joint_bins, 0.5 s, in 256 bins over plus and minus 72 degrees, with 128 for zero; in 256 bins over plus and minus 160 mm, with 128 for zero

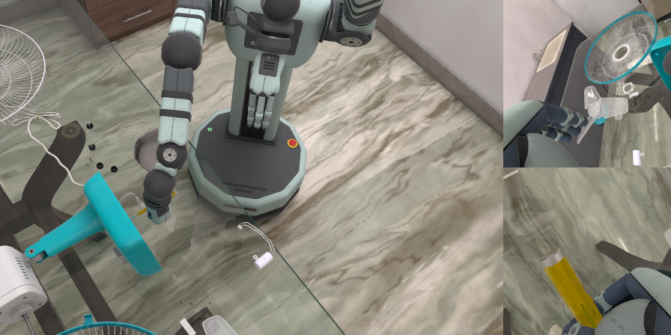R joints 111 -3 3 58 17 -55 -60, 575 -240 53, -41 -58 -70, 49 51 -71, 0, tips 15 33 104, 15 39 103, 5 39 51, -9 36 47. L joints 157 -3 63 73 72 -36 -15, 484 -16 423, 0 0 -100, -100 0 0, 81, tips 13 10 103, 18 -89 104, 3 -89 105, -11 -90 102. Torso joints 637. Camera 1059 -27 1133, -51 3 -86, -13 99 11

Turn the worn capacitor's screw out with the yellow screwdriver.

90 118 89 61 116 71 135 0 127 128 127 128 128 128 128 128 128 128 128 128 128 128 128 128 128 128 128 255 128 128 128 128 128 128 128 128 128 128 128 128 128
